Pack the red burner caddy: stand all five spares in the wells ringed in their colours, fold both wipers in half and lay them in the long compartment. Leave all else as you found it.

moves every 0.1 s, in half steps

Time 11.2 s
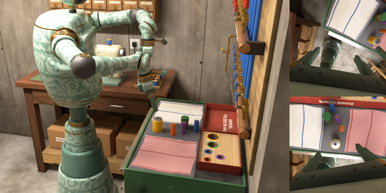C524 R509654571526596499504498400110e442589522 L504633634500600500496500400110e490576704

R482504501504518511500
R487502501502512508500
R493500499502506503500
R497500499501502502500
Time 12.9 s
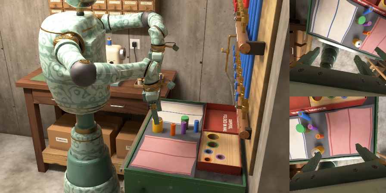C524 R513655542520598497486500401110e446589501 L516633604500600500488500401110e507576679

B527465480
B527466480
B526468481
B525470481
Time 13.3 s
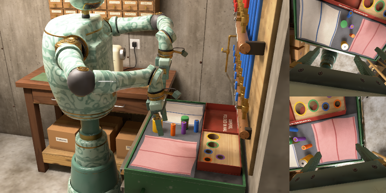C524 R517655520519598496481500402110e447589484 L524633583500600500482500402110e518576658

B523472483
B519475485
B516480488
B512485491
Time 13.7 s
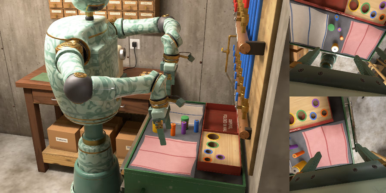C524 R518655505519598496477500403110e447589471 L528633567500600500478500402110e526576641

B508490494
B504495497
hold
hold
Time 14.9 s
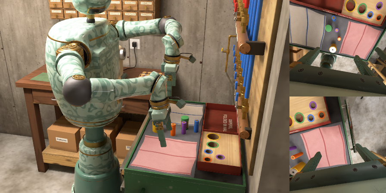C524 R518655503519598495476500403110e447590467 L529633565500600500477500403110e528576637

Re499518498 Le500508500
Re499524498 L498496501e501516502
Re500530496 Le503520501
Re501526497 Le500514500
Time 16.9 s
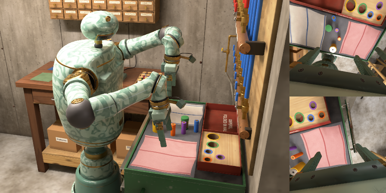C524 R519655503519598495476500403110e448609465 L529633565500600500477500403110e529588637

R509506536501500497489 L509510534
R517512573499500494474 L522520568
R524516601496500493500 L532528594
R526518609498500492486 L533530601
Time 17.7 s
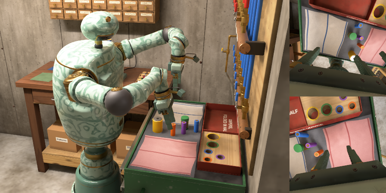C524 R527662541528596492476499403044e477605479 L539645601500600499477499403110e534595670

R526518609500498491500 L532532603
R522520602498500492493 L531532602502500499500
R519516583499500494500 L530530600
R512510559500500496500 L530530600
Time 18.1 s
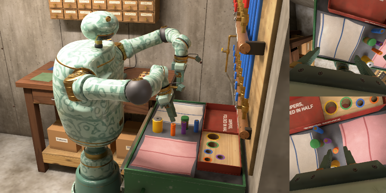C524 R531666561532594491476499403036e493603495 L545652623500600499477499403110e529600690

R508504530 L531530597
L528528592
L521522571
L514514550
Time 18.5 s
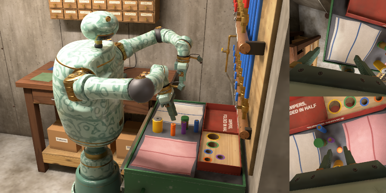C524 R532666563533594491476500403036e495603499 L550657640500600499477499403110e521604705

L506506524
hold
hold
hold
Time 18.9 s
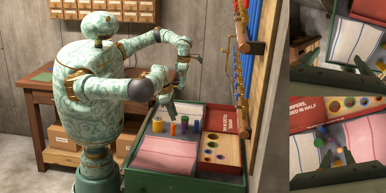C524 R532666563533594492476500403036e495603498 L551658642500600500477500403110e520604707

hold
R498526497
R496552493499498498500
R497558495 L500500500
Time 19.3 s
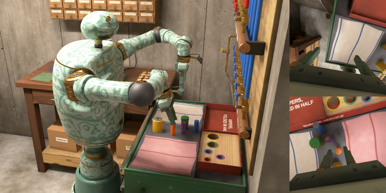C524 R531673562534594491477500403036e495607498 L551658642500600500477500403110e520604707

R499548498500500500496
R500528500
R498512501
hold
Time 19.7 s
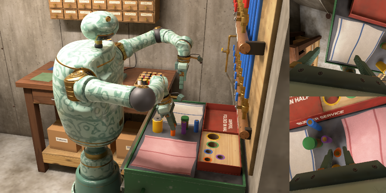C524 R532678562533594491476500403032e496612498 L551658642500600500477500403110e520604707

hold
R500498500502498499487
hold
R497494499500500500500
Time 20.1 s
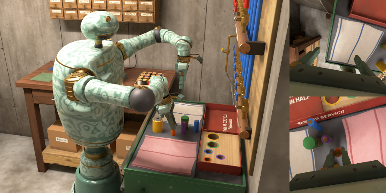C524 R532678562534594492477500403021e496612497 L551658642500600500477500403110e520604707

R497462499
R501430497500500500497
R512422477e478462478
R523438451
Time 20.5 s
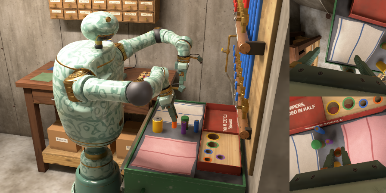C524 R533666559534594492477500403021e494605496 L551658642500600500477500403110e520605707

R534464426
R542484411
R543498405
R543500405
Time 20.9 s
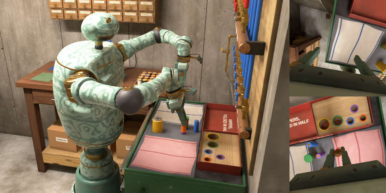C524 R542662541533594493477501403021e485607485 L551658642501600500477500403110e520605707

R544500407
R546500406
R544498407
R543500405
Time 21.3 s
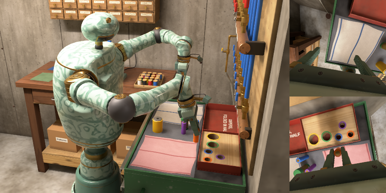C524 R553662521533594493477501403021e479612479 L551658642500600500477500403110e520605707

R543502405
R541508413
R530526438
R515542469
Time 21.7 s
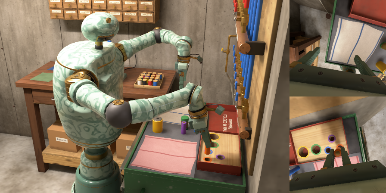C524 R561667506533594493477501403021e477616478 L551658642500600500477500403110e520605707

R505532488
R501512497
hold
hold
hold
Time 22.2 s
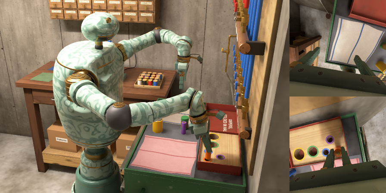C524 R561670505534594493477501403021e477618477 L551658642500600500477500403110e520605707

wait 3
R498498501
R499498503
hold
R498498501
hold
hold
R497500499
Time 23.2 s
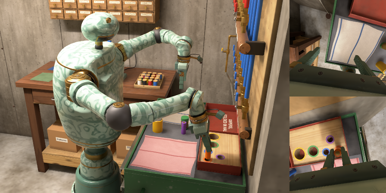C524 R561669505534594493477501403021e477618477 L551658642500600500477500403110e520605707

R497504499
R497510499
R500516500
R500526500
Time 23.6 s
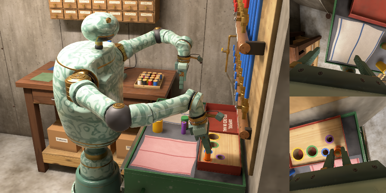C524 R561671505534594493477501403021e477619477 L551658642500600500477500403110e520605707

R498534501
R498530501
R500520500
R498510501
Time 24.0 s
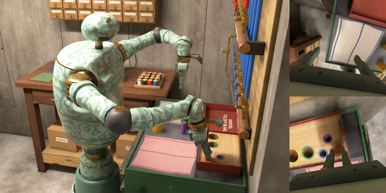C524 R561678505534594493477501403021e477622478 L551658642500600500477500403110e520605707

hold
hold
hold
R500498500498500501509
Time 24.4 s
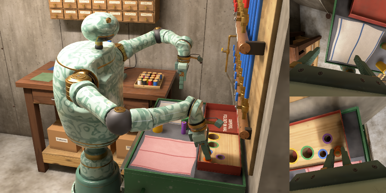C524 R561678505534594493477501403024e477622477 L551658642500600500477500403110e520605707

hold
hold
hold
R497480499
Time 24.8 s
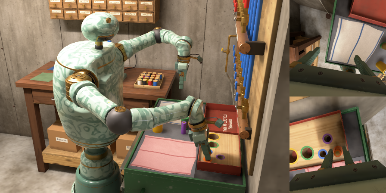C524 R561678505533594492477500403030e477622478 L551658642500600500477500403110e520605707

R497446499
R500428516
R499434544
R499456572500500500500
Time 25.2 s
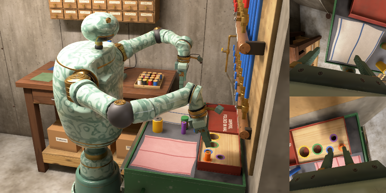C524 R560665511534594492477500403030e478616479 L551658642500600500477500403110e520605707

R499480590
R501498600500500500503
R500504603
R500504603
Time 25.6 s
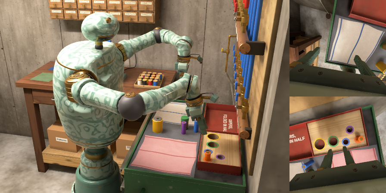C524 R560664532534594492477500403033e487613486 L551658642500600500477500403110e520605707

R499504601
R499502601
R500502603
R499502601
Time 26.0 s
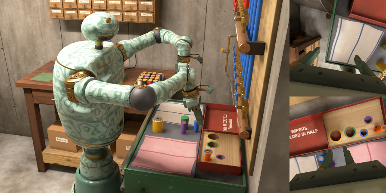C524 R560665553533594492477500403033e496611498 L551658642500600500477500403110e520605707

R498504599500500500503
R497502586
R499500564
R501500538
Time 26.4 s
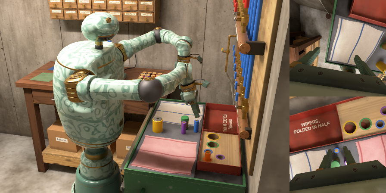C524 R559665569533594491477499403036e503609511 L551658642500600500477500403110e520605707

R500500516502500499500
hold
hold
hold
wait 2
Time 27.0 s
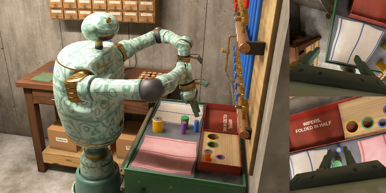C524 R559666570534594492477500403036e504609513 L551658642500600500477500403110e520605707

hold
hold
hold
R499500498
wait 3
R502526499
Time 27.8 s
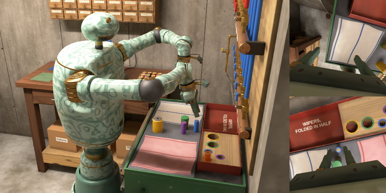C524 R559666570534594492477500403036e504609512 L551658642500600500477500403110e520605707

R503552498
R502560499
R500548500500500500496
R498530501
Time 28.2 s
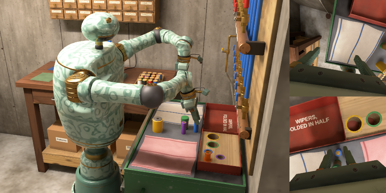C524 R560677570533594492476500403036e504616513 L551658642500600500477500403110e520605707

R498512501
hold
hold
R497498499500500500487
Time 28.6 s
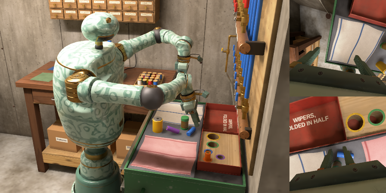C524 R560678570533594492476500403032e504617513 L551658642500600500477500403110e520605707

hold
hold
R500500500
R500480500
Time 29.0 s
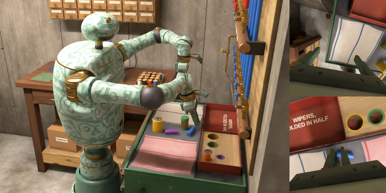C524 R560678570533594492476500403019e504617513 L551658642500600500477500403110e520605707

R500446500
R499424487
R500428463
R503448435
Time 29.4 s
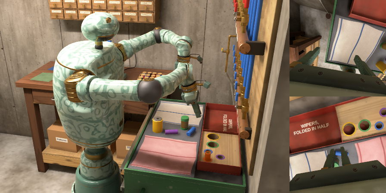C524 R560664565534594492477500403019e503609510 L551658642500600500477500403110e520605707

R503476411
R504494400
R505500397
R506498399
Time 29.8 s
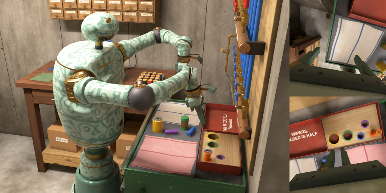C524 R562662544533594492477500403019e495610497 L551658642500600500477500403110e520605707

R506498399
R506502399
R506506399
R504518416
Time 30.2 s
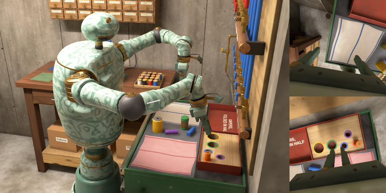C524 R564663523533594492477500403019e487613486 L551658642500600500477500403110e520605707

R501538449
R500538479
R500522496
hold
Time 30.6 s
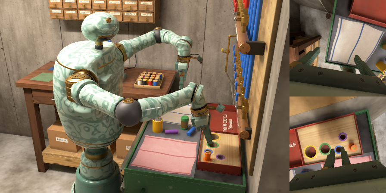C524 R564669518533594492477500403019e484617484 L551658642500600500477500403110e520605707

hold
hold
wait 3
R490496535500500500505
R481494572500500500511
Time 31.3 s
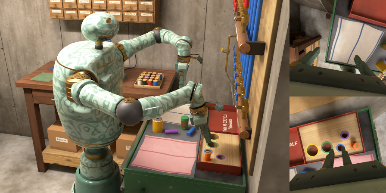C524 R563669523534594492476500403030e485617484 L551658642500600500477500403110e520605707

R474492597
R472490607500500500506
R471490608
R469492609500500500507
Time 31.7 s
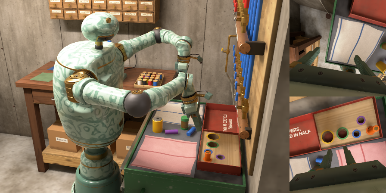C524 R556667545534594491476500403043e492613492 L551658642500600500477500403110e520605707

R471492608
R471492610503500501506
R471492608
R472492602500498500503
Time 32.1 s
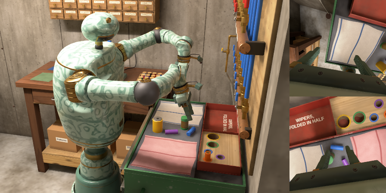C524 R550666567533594492476500403052e500608504 L551658642500600500477500403110e520605707

R477492582
R484494557
R491498530
hold
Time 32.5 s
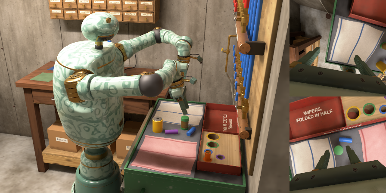C524 R547665578534594491477499403052e504605515 L551658642500600500477500403110e520605707

hold
R499498498
hold
hold
hold
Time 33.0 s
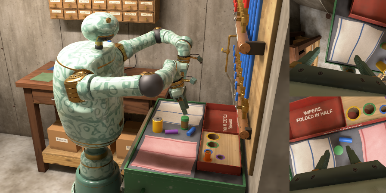C524 R547665578534594492477500403052e504605514 L551658642500600500477500403110e520605707

R500526500
R500552500
R498560501
R498548501502500499496
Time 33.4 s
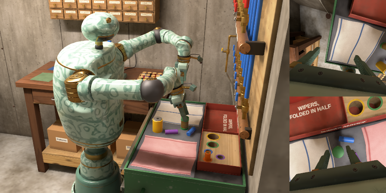C524 R547675578533594492477500403052e505611515 L551658642500600500477500403110e520605707

R498528501
R500510500
R500502500
hold
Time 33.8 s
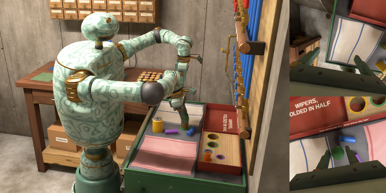C524 R547678578534594492477500403048e505613514 L551658642500600500477500403110e520605707

hold
R497498499500500500487
hold
hold
hold
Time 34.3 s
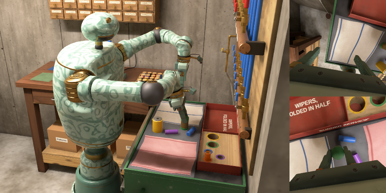C524 R547678578534594492477500403037e505613514 L551658642500600500477500403110e520605707

R500480500
R500446500
R505424488
R515426464
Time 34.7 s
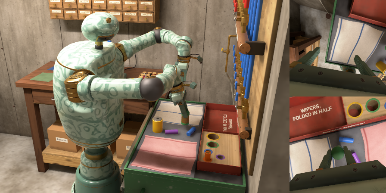C524 R547668577534594492477500403037e504607513 L551658642500600500477500403110e520605707

R528448439
R540476419
R544494410
R544500407
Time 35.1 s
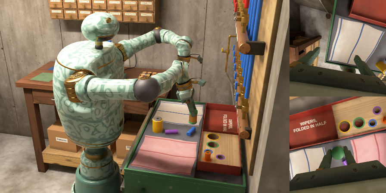C524 R555662562534594493477501403037e499606504 L551658642500600500477500403110e520605707

R544500407
R544498407
R543500408
R543504408
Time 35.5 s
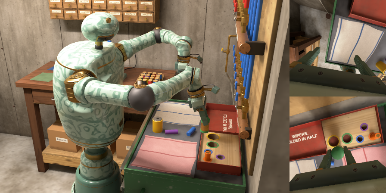C524 R565662542534594493477501403037e495611496 L551658642500600500477500403110e520605707

R535518423498502501500
R522538453
R508540482
R502520495499500498500
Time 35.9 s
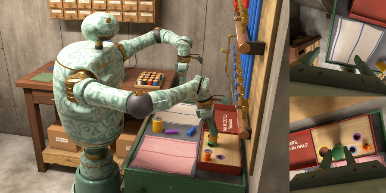C524 R571668531533594492476500403037e494616494 L551658642500600500477500403110e520605707

hold
R498498501
hold
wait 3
R499500503
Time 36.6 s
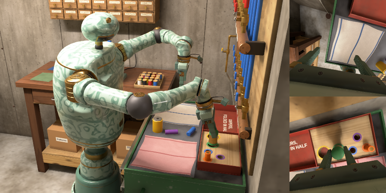C524 R571669531533594492476500403037e493616493 L551658642500600500477500403110e520605707

hold
R498506501
R498514501
R498526501
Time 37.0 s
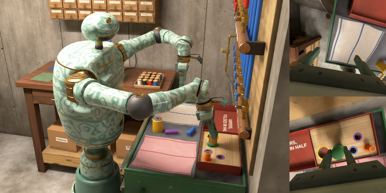C524 R571670531533594492476500403037e494617494 L551658642500600500477500403110e520605707

R500534500
R500532500
R500522500
R498510501
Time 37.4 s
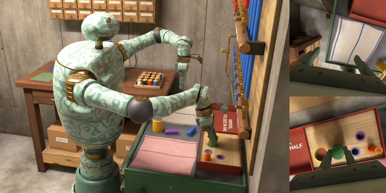C524 R571677531533594492476500403037e494621494 L551658642500600500477500403110e520605707

hold
hold
hold
R500498500500500500509
